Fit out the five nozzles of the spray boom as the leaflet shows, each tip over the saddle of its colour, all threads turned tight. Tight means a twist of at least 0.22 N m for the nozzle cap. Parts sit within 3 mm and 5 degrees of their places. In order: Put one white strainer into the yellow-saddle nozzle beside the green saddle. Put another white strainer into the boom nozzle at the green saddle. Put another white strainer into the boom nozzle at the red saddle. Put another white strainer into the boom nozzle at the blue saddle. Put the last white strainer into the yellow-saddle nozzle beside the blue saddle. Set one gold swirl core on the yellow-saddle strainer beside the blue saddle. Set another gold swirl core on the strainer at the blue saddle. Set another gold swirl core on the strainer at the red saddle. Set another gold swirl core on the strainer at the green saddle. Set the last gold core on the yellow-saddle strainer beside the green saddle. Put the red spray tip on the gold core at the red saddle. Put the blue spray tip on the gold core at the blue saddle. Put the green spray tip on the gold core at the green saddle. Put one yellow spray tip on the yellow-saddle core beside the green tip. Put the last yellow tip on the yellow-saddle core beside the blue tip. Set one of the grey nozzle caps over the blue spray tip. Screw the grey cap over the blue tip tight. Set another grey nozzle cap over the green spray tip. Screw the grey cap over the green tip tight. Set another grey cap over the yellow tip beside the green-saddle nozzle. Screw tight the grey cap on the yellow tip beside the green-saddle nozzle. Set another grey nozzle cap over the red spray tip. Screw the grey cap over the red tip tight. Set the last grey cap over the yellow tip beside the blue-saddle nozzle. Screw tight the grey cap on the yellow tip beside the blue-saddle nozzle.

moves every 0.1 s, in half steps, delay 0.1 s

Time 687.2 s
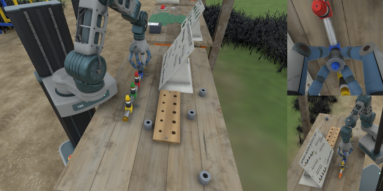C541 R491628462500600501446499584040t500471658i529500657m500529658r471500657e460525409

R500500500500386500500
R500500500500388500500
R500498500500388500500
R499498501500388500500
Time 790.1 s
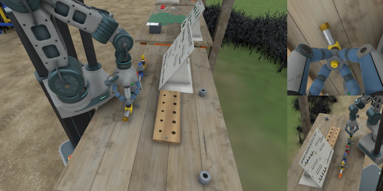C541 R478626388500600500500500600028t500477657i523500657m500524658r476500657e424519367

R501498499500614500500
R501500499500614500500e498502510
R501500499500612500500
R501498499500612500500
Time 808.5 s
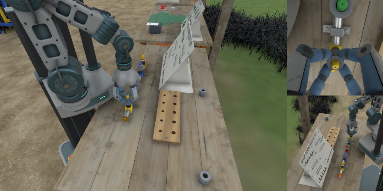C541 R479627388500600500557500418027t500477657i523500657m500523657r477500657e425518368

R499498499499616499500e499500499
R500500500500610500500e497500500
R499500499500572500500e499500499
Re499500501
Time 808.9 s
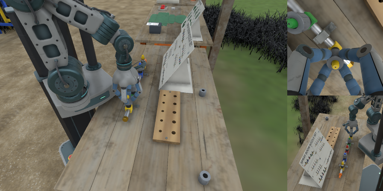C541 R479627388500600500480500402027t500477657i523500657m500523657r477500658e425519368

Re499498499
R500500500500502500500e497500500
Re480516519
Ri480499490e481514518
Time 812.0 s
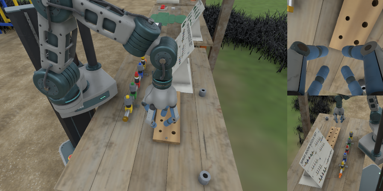C541 R515621346499600501588501452044t500468658i532500657m500531658r469500658e453526360

R570518420499432499500
R570516420499430499500
R572516419499430499500
R573516420499432499500
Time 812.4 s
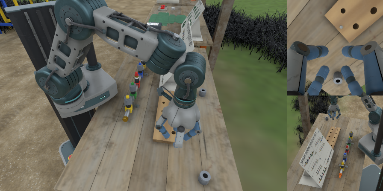C541 R527623332499600501600501493044t500468658i532500657m500531658r469500658e464533354

R570518423499434499500
R567516426499436499500
R556514437499444499500
R544510453499458499500
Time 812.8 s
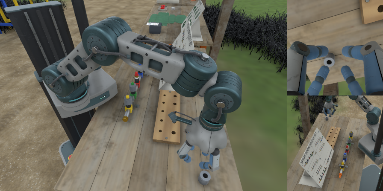C541 R543627314499600501590501544044t500468658i532500657m500531658r469500658e482550345

R526506472497474497500
hold
R503500497499498499500
hold
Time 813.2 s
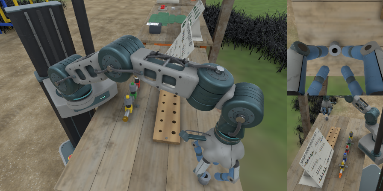C541 R547628309500600500581500558044t500468658i532500657m500531658r469500658e485555343

hold
R501500501
hold
R500512500
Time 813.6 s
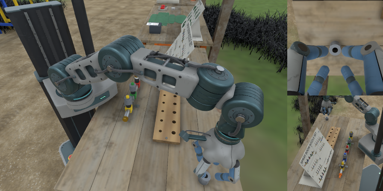C541 R548628309500600500582500558044t500468658i532500657m500531658r469500658e485555343

R500530500
R500550500
R500566500
R500566500
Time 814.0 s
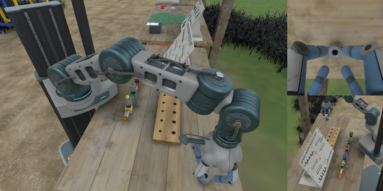C541 R548635309500600500582500558044t500468658i532500657m500531658r469500658e486558343

R500550500e503522494
R500528500e499516496
R500512500
hold
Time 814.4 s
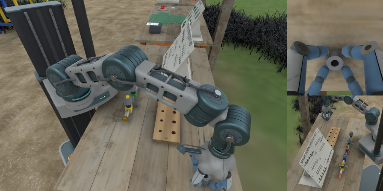C541 R548644308500600500582500558044t500468658i532500657m500531658r469500658e486561342

hold
hold
Rt500505500i496500500m500495500r506500499
hold
Rt500505500i496500500m500495500r506500500
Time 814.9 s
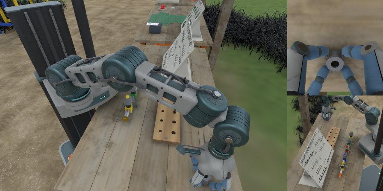C541 R548645308500600500582500558039t500471658i530500657m500529658r471500658e486561342

Rt500505500i496500500m500494500r505500500
Rt500505500i496500500m500495500r505500500
Rt500501500i496500500m500497500r505500500
Rt500503499i497500499m500495498r504500499
Rt500508496i489500495m500487494r512500494
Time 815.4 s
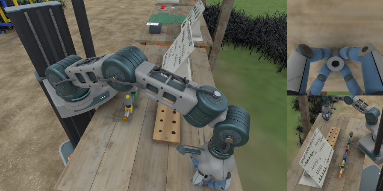C541 R548644308500600500582500558031t500475658i526500658m500525658r476500658e486561342

Rt500514494i481500491m500479490r519500490
Rt500515493i479500490m500478489r521500489
R500496500m500478489
R499484501500498500500
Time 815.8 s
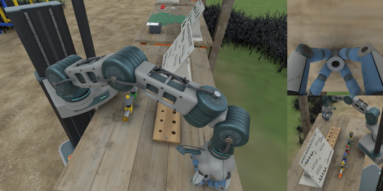C541 R548645308500600500582500558028t500477657i525500657m500524658r478500657e486561342

R496470507500496500500t500513494
R486458526500492500500
R476452550500488500500
R467456575500484500500
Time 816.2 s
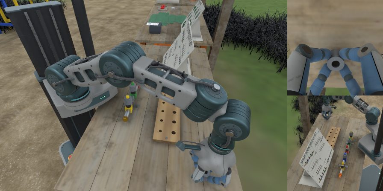C541 R546638312500600500579500561028t500477657i525500657m500524658r478500657e482553344

R458466589501482501500
R456474596501480501500
R456478596501480501500
R456478596501482501500
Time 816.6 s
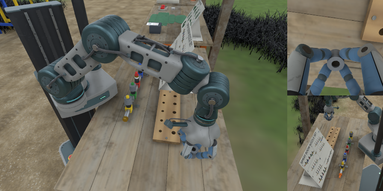C541 R538631330500600499570500571028t500477657i525500657m500524658r478500657e472540353

R456478596501482501500
R455476598501482501500
R456476596501482501500e449468537
R456476596501480501500e452474534
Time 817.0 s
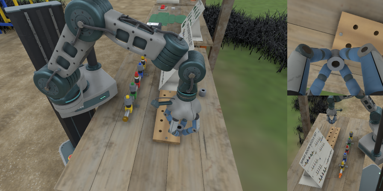C541 R529627348500600499562500578028t500477657i525500657m500523658r478500657e464533360

R456478596501480501500
R456478596501482501500
R456478596501482501500
R456478596501480501500
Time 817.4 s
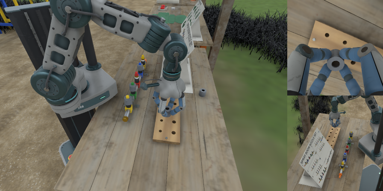C541 R519622370500600499549500587028t500477657i525500657m500523658r478500657e452526369

R456478596501480501500
R456478596501482501500
R456476596501482501500
R456476596501482501500
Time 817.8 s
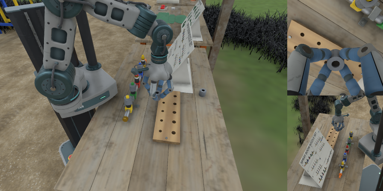C541 R509617390500600500537500593028t500477657i525500657m500523658r478500657e445522374

R456478596500482500500
R456478596500482500500
R456478596501480501500
R456478596501480501500
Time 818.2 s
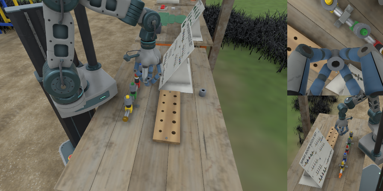C541 R500613410501600499524500597028t500477657i525500657m500523658r478500657e441520377

R456478596501482501500
R458478592501482501500
R462480585501484501500
R470484567500486500500
